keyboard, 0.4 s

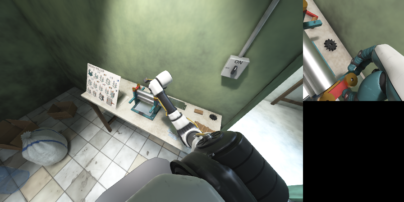R 57 515 564, -1 100 1, 5 -1 100, 35, tips 15 22 124, 24 72 125, 7 72 125, -10 40 61, -22 40 54. Base. Head -34 47. Camera 720, 0 73 68, 100 0 0

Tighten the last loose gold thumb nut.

> d3 w1 q13 x2 thumb 0 1 0 ring 0 0 2
